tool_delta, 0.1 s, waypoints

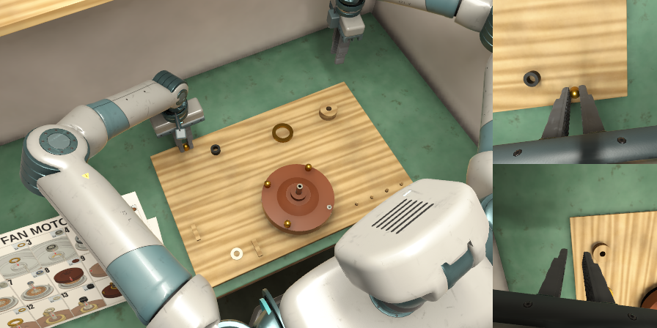R 228 951 823, 0 100 0, 20 0 -98, 27. L -199 1067 606, 0 100 0, -91 0 -42, 16. Base. Camera 1128, -2 89 45, 100 3 0

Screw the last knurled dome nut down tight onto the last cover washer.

R500500500 L556455473500500468485 B500500500
